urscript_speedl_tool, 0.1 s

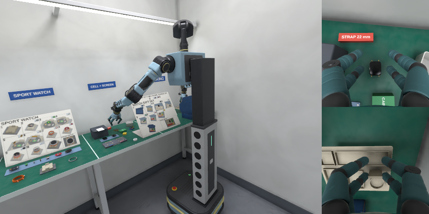R 257 417 1850, -6 99 8, 76 -1 65, 23, tips 19 -20 131, 19 19 131, -19 21 132, -19 -22 132. L -470 425 1324, -40 80 44, 73 0 68, 47, tips 19 32 131, 19 -31 131, -19 -31 131, -19 31 131. Base. Camera 506, -2 23 97, 100 8 0

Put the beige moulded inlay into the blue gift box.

speedl(in_tool([-0.001, 0.001, -0.005, 0.00, 0.00, 0.00]), a=5) # right
rq_move(203) # right
set_thumb([0.000, 0.000, 0.000]) # right
set_index([0.000, 0.000, 0.000]) # right
set_middle([0.000, -0.013, -0.004]) # right
set_ring([0.000, 0.000, 0.000]) # right
speedl(in_tool([-0.001, 0.001, -0.004, 0.00, 0.03, -0.03]), a=5) # left
rq_move(149) # left
set_thumb([0.000, 0.000, 0.000]) # left
set_index([0.000, 0.000, 0.000]) # left
set_middle([0.000, 0.000, 0.000]) # left
set_ring([0.000, 0.000, 0.000]) # left
set_base([0.000, 0.000, 0.00])
